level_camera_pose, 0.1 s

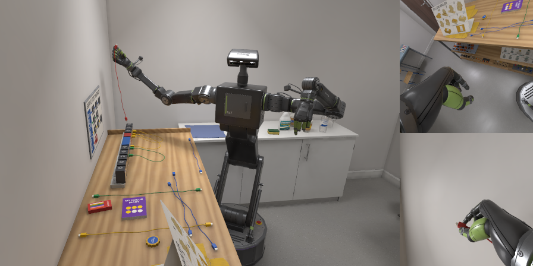R -540 145 1929, -8 -64 -77, -89 -31 34, 2, tips 17 34 125, 16 58 125, 6 45 63, -10 43 56, -22 42 51. L 471 444 1262, 8 97 22, 45 -23 86, 7, tips 15 -31 125, 16 -62 126, 6 -44 74, -10 -40 65, -22 -39 59. Base. Camera 781, 1 35 94, 100 -3 0
R365536732492436423411469534002t500500500i500500500m500500500r500500500l500500500 L618611566508597522545477586007t500500500i500500500m500500500r500500500l500500500 B500500500

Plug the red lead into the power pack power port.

R366534731494434425410470533000t500511497i502489496 Lt501501500
